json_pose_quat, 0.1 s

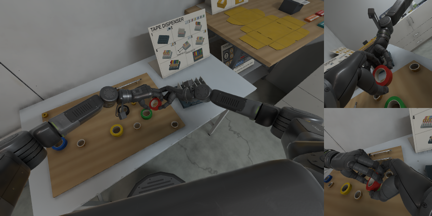R 465 -90 109, -18 83 -53, 98 17 -6, 54, tips 15 12 124, 23 82 125, 6 82 125, -10 41 57, -21 40 53. L 466 -78 112, 5 -52 -85, -18 83 -52, 61, tips 16 -1 124, 24 -77 125, 6 -77 125, -10 -43 56, -22 -42 51. Base. Head -13 56. Camera 65 -17 679, 53 -12 -84, -22 -97 0
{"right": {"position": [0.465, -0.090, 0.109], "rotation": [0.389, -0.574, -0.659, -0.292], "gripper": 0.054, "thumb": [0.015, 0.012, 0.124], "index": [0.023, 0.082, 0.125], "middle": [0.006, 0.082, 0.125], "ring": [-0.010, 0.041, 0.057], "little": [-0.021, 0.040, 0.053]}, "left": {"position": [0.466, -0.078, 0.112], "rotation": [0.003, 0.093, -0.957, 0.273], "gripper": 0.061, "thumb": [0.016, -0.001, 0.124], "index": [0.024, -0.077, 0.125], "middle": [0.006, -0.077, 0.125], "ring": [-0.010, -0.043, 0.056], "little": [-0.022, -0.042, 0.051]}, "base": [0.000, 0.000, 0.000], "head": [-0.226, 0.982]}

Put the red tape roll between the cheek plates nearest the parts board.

{"right": {"rotation": [0.388, -0.574, -0.659, -0.292], "gripper": 0.039, "thumb": [0.016, 0.028, 0.122], "index": [0.023, 0.072, 0.124], "middle": [0.006, 0.073, 0.123], "little": [-0.021, 0.041, 0.052]}, "left": {"gripper": 0.075, "thumb": [0.015, 0.006, 0.124], "index": [0.024, -0.089, 0.125], "middle": [0.006, -0.090, 0.125], "ring": [-0.010, -0.041, 0.060], "little": [-0.021, -0.040, 0.053]}, "head": [-0.225, 0.982]}
